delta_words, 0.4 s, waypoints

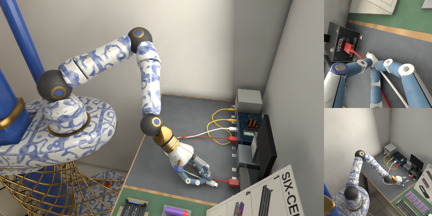R 115 638 428, 66 66 -36, -58 75 32, 7, tips 0 -21 146, 7 -1 142, -7 -1 142. Base. Camera 651, -2 62 79, 100 4 0

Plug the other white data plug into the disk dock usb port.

R left 1 up 5 close 2t500500500i487500492m512501494 B500500500
